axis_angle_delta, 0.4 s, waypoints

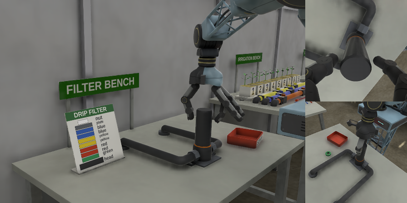R 440 230 167, 0 0 -100, -90 -44 0, 72, tips 0 -49 176, 30 124 157, 0 46 178, -30 122 159. Camera -202 1107 448, 70 -68 -21, -69 -72 1

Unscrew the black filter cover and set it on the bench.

position: -0.1 0.1 0.1; gripper: 5.7; thumb: 0.0 0.9 0.0; index: 0.0 0.0 0.0; middle: 0.0 -0.8 0.0; ring: 0.0 0.3 -0.3
